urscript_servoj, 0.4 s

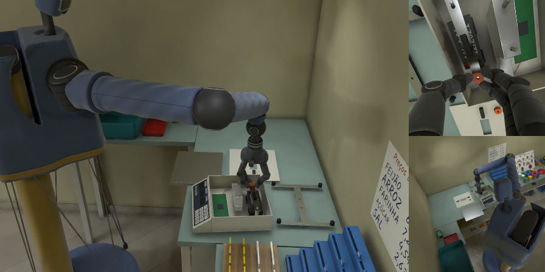R joints 105 61 -124 107 -68 1 0, 685 -474 86, 0 0 -100, -69 72 0, 13, tips 0 -19 176, 15 17 177, -15 16 177. Torso joints 740. Base. Camera -79 -1553 1048, 39 78 -49, 89 -45 -1
servoj([1.8406, 1.0648, -2.1635, 1.8630, -1.1926, 0.0143, 0.0037])
rq_move(233)
set_thumb([0.000, -0.019, 0.176])
set_index([0.015, 0.017, 0.177])
set_middle([-0.015, 0.016, 0.177])
set_torso([0.740])
set_base([0.000, 0.000, 0.0000])

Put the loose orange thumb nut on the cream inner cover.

servoj([1.8776, 1.0506, -2.2241, 1.8693, -1.1543, 0.0197, -0.7747])
rq_move(255)
set_thumb([0.000, -0.009, 0.172])
set_index([0.015, 0.010, 0.175])
set_middle([-0.015, 0.010, 0.175])
set_torso([0.742])
set_base([0.000, 0.000, -0.0004])
